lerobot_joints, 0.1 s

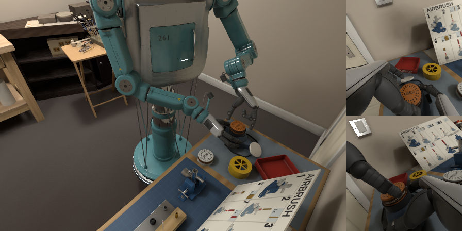R joints 19 -2 -59 70 -57 -28 150, 453 148 33, 33 85 -41, 93 -36 0, 84, tips 16 -2 125, 22 95 126, 5 100 126. L joints 19 35 -43 121 1 -77 92, 453 155 101, 23 -38 -90, -86 -51 0, 54, tips 15 1 124, 15 -94 125, 6 -43 74. Torso joints 385. Base. Camera 900 -332 656, -69 30 -66, 38 92 2
{"right_j1.pos": 18.6, "right_j2.pos": -1.8, "right_j3.pos": -59.3, "right_j4.pos": 70.4, "right_j5.pos": -56.9, "right_j6.pos": -27.8, "right_j7.pos": 150.2, "right_grip.pos": 87, "right_thumb_x.pos": 16.1, "right_thumb_y.pos": -1.5, "right_thumb_z.pos": 124.6, "right_index_x.pos": 21.7, "right_index_y.pos": 95.0, "right_index_z.pos": 126.0, "right_middle_x.pos": 4.9, "right_middle_y.pos": 99.8, "right_middle_z.pos": 125.5, "left_j1.pos": 19.0, "left_j2.pos": 34.8, "left_j3.pos": -42.6, "left_j4.pos": 121.5, "left_j5.pos": 1.5, "left_j6.pos": -77.4, "left_j7.pos": 92.1, "left_grip.pos": 56, "left_thumb_x.pos": 14.9, "left_thumb_y.pos": 0.6, "left_thumb_z.pos": 124.4, "left_index_x.pos": 15.0, "left_index_y.pos": -93.6, "left_index_z.pos": 125.4, "left_middle_x.pos": 6.3, "left_middle_y.pos": -43.3, "left_middle_z.pos": 74.1, "t1.pos": 384.6, "forward.pos": 0.0, "left.pos": 0.0, "turn_left.pos": 0.0}

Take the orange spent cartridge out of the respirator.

{"right_j1.pos": 18.5, "right_j2.pos": -1.8, "right_j3.pos": -59.3, "right_j4.pos": 70.3, "right_j5.pos": -56.9, "right_j6.pos": -27.8, "right_j7.pos": 150.2, "right_grip.pos": 72, "right_thumb_x.pos": 15.7, "right_thumb_y.pos": 29.4, "right_thumb_z.pos": 123.6, "right_index_x.pos": 20.2, "right_index_y.pos": 75.2, "right_index_z.pos": 127.1, "right_middle_x.pos": 5.8, "right_middle_y.pos": 85.4, "right_middle_z.pos": 125.6, "left_j1.pos": 19.0, "left_j2.pos": 34.7, "left_j3.pos": -42.7, "left_j4.pos": 121.5, "left_j5.pos": 1.4, "left_j6.pos": -77.4, "left_j7.pos": 92.1, "left_grip.pos": 55, "left_thumb_x.pos": 15.0, "left_thumb_y.pos": -0.5, "left_thumb_z.pos": 124.3, "left_index_x.pos": 15.0, "left_index_y.pos": -93.7, "left_index_z.pos": 125.3, "left_middle_x.pos": 6.3, "left_middle_y.pos": -43.3, "left_middle_z.pos": 74.3, "t1.pos": 384.5, "forward.pos": 0.0, "left.pos": 0.0, "turn_left.pos": 0.0}
